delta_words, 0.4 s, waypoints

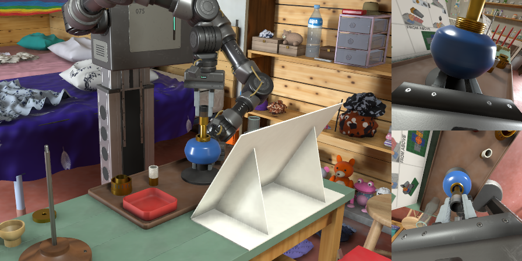R 32 381 1321, 0 100 0, -99 1 14, 26. L 32 549 1324, -18 14 -97, -98 0 18, 36. Camera 592, 1 32 95, 100 -2 0

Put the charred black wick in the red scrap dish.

R left 76 down 9 near 118 cw 21 close 5 L right 0 tipaway 1 close 14
